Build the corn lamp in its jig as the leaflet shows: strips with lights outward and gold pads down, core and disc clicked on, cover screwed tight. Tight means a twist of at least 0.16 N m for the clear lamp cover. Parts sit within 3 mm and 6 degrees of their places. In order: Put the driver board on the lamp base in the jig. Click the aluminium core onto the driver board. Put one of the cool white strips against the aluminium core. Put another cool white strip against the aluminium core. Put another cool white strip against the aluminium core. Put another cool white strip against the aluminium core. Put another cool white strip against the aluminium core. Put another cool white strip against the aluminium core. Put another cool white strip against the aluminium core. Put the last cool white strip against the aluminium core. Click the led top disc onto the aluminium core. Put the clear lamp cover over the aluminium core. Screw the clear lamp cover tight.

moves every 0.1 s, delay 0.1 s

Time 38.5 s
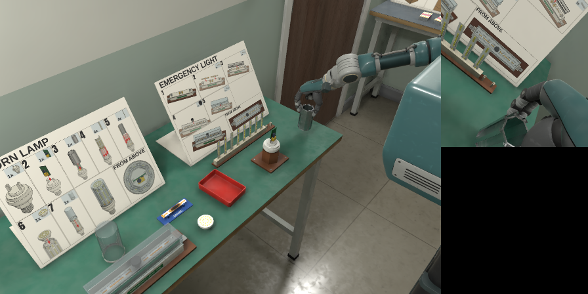C541 R575689518500600500422500563037t515519624i523572625m507572625r491540558l479540553e671615488

R471461469499502499500e485501508
R469464468r500501499l500501499e479506509
R468467466500501499500e473509510
R467469465499502499500e467509511
R468474465r500502499e463512509
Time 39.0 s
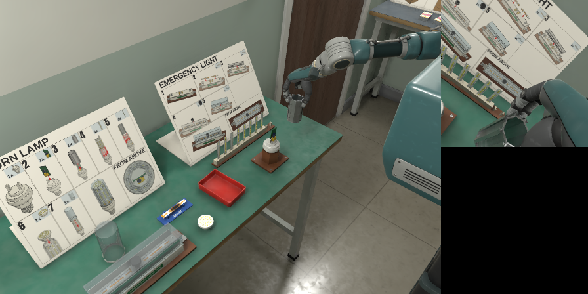C541 R559670502501600500424501565037t515519624i523572625m507572625r490541556l478542551e658618494

R469481467500501500500e462512507
R473487470500501500500
R477492474
R482498480
R488504487
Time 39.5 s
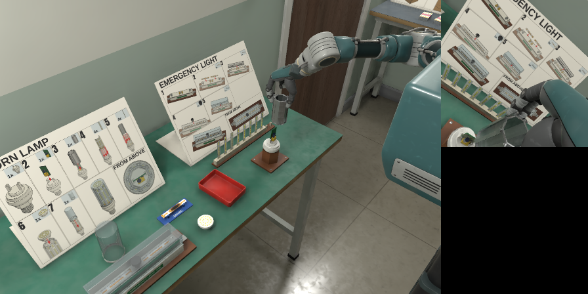C541 R544662486501600499426502567037t515519624i523572625m507572625r490543556l478542550e640624496

R494505493
hold
R500500498500501500500
hold
hold
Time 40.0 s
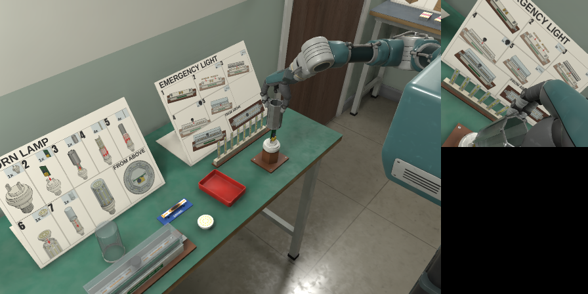C541 R542664484501600499426502568037t515519624i523572625m507572625r490543556l478542550e638625496

R501504499500501500500
R502508500500503501500
R501512500
R500513499
R500516498
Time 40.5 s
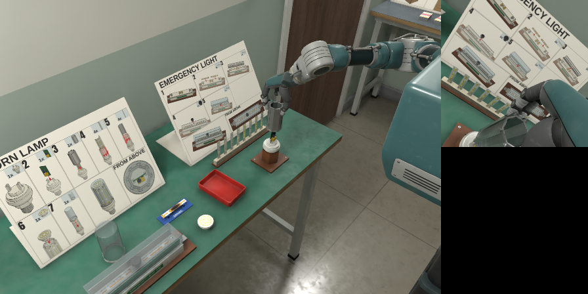C541 R542668485500600498428501570037t515519624i523572625m507572625r490543556l478542550e639627495

R500517498
R500515499
R500512499
R500509499
R500507498
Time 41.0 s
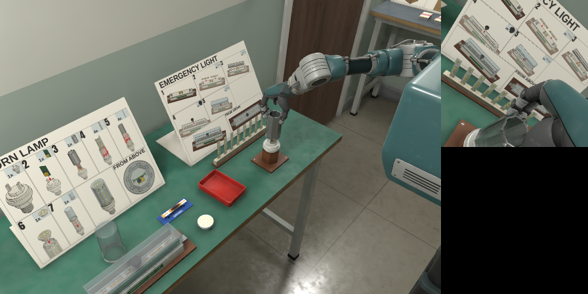C541 R542676485500600498428501569037t515519624i523572625m507572625r490543556l478542550e640630493

R500504498
hold
R500499499
hold
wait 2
R500503499
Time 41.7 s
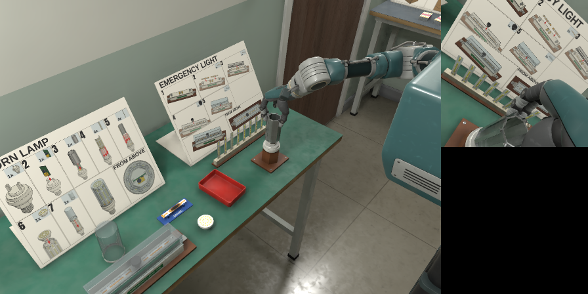C541 R542677485500600498428501569037t515519624i523572625m507572625r490543556l478542550e640631493

R500507498
R501509498
R500508498
R500507499
R500506499
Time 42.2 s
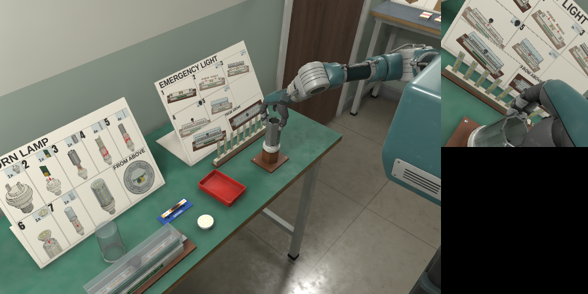C541 R542682485500600498428501569037t515519624i523572625m507572625r490543556l478542550e640633492

R500505499
R500506499
R500506499
R501505499t503529492i499487497m499487496
R501502499e501497501
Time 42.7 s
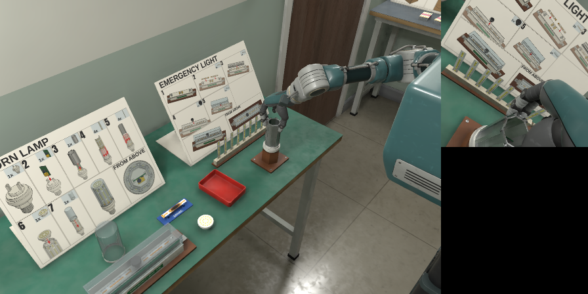C541 R542682484500600498428501569037t515519624i523571625m507571625r490543556l478542550e640633492

R501499499e501496502
R501497499e502496502
R501495498
R500495498
hold
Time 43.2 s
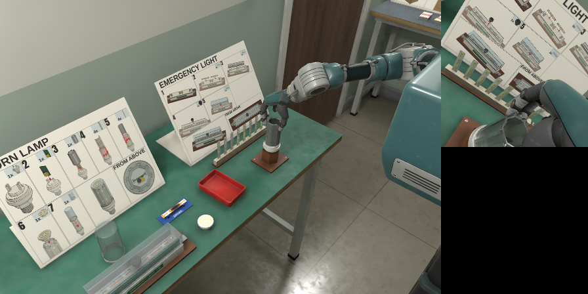C541 R542681485500600498428501569037t515519624i524571625m506572625r490543556l478542550e640631493

hold
hold
R500501499
R500504499t502522495i499490498m499490497
Rt500508499i500497499m500496499
R500501498t500499500i500501500m500501500
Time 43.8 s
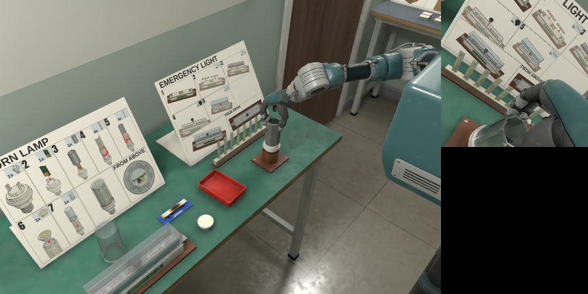C541 R542682485500600498428501569037t515519624i524572625m506572625r490543556l478542550e640632492

Rt500499500i500501500
Rt500499500i500502500m500502500
Rt500499500i500502500m500502500
Rt500496500i500506500m500506500r500499501l500499501
Rt500497500i500505500m500505500r500499502l501497503
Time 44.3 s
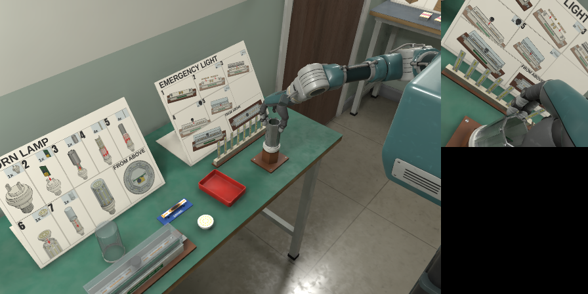C541 R542682485500600498428501569045t515515624i524575625m506575625r490543556l478542551e640632492

Rr500498506l500499504
Rt500501500r500499504l501498504
R500498498r500497505l500499505
R500488498r500498504
R500477499l500500504
